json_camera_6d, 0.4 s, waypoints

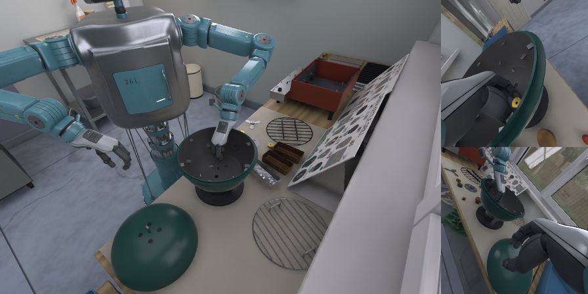R -314 53 683, 15 73 66, 97 3 -25, 33, tips 15 23 124, 23 71 125, 7 71 125. L 2 21 841, 7 68 73, 38 -70 61, 17, tips 16 -33 123, 24 -66 125, 6 -64 124. Base. Camera 1492, -5 -73 -68
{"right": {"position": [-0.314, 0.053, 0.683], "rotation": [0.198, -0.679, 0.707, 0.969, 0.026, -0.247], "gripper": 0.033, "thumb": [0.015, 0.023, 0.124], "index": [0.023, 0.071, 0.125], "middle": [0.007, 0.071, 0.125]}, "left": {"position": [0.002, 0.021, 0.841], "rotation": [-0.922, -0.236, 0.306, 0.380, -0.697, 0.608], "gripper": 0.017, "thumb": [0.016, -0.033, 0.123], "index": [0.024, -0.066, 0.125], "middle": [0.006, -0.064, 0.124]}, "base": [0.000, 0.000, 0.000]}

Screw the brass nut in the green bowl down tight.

{"right": {"position": [-0.313, 0.053, 0.683], "rotation": [0.198, -0.675, 0.711, 0.969, 0.027, -0.245], "gripper": 0.033, "thumb": [0.015, 0.023, 0.124], "index": [0.023, 0.071, 0.125], "middle": [0.007, 0.071, 0.125]}, "left": {"position": [0.004, 0.021, 0.841], "rotation": [-0.455, -0.627, 0.632, 0.887, -0.376, 0.266], "gripper": 0.004, "thumb": [0.016, -0.047, 0.118], "index": [0.023, -0.057, 0.123], "middle": [0.006, -0.057, 0.122]}, "base": [0.000, 0.000, 0.000]}
